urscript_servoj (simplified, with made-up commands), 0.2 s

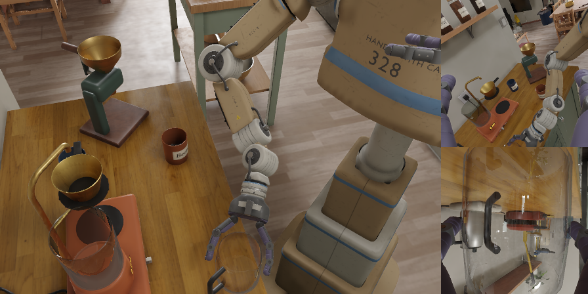R joints 41 34 -93 93 27 -35 -32, 503 -133 69, 82 34 -46, -38 93 0, 115, tips 0 -66 146, 0 66 146. L joints 156 34 -146 135 34 4 -172, 278 -12 562, 8 -99 -14, -93 -2 -37, 126, tips 0 75 146, 0 -74 147. Torso joints 681. Camera 845 75 897, -53 -40 -75, -61 79 0
right: servoj([0.7129, 0.5986, -1.6244, 1.6154, 0.4666, -0.6087, -0.5524])
right: rq_move(23)
right: set_thumb([0.000, -0.066, 0.146])
right: set_index([0.000, 0.066, 0.146])
left: servoj([2.7269, 0.5917, -2.5557, 2.3531, 0.6003, 0.0739, -3.0095])
left: rq_move(0)
left: set_thumb([0.000, 0.075, 0.146])
left: set_index([0.000, -0.074, 0.147])
set_torso([0.681])

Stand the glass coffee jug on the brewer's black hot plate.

right: rq_move(69)
right: set_thumb([0.000, -0.053, 0.146])
right: set_index([0.000, 0.054, 0.146])
